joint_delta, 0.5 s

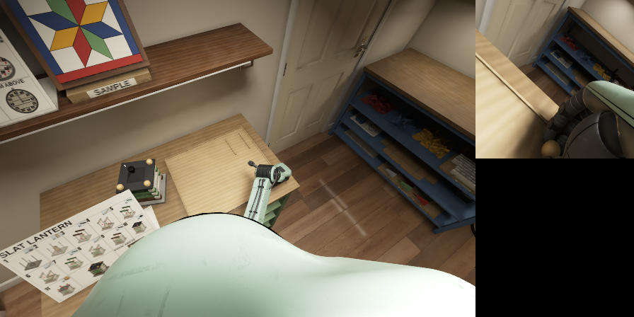R joints 37 6 86 -22 -62 39, 480 -360 28, 0 0 -100, 34 -94 0, 17, tips 19 36 148, 31 73 150, 8 73 149, -13 49 79. Torso joints 818. Base. Camera 97 -23 936, 52 -18 -83, -33 -95 0

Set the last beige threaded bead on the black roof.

R484500584521427454484t501506499i499497499m500499500r500500493 B500500500
